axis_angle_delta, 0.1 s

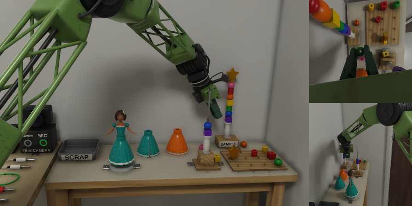R 1049 52 129, 43 -24 -87, -48 -88 0, 19. Base. Camera 173 -495 465, 68 68 -27, 71 -70 1

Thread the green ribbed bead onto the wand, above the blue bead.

position: -0.7 -0.2 5.3; rotation: 0.00 0.00 1.00 8.7; gripper: 1.6
base: 0.0 0.0 0.0
